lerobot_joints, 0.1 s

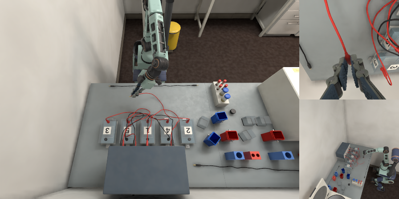R joints -23 7 -16 111 -38 61 98, 475 -97 124, 18 -55 -82, 95 31 0, 10. Torso joints 136. Base. Camera 887 5 889, -44 0 -90, 0 100 0
{"j1.pos": -22.8, "j2.pos": 6.5, "j3.pos": -15.7, "j4.pos": 111.3, "j5.pos": -38.2, "j6.pos": 61.2, "j7.pos": 97.6, "grip.pos": 7, "t1.pos": 136.4, "forward.pos": 0.0, "left.pos": 0.0, "turn_left.pos": 0.0}

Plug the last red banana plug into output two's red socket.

{"j1.pos": -23.1, "j2.pos": 5.6, "j3.pos": -13.9, "j4.pos": 109.9, "j5.pos": -38.1, "j6.pos": 56.5, "j7.pos": 87.0, "grip.pos": 0, "t1.pos": 136.4, "forward.pos": 0.1, "left.pos": 0.0, "turn_left.pos": 0.0}
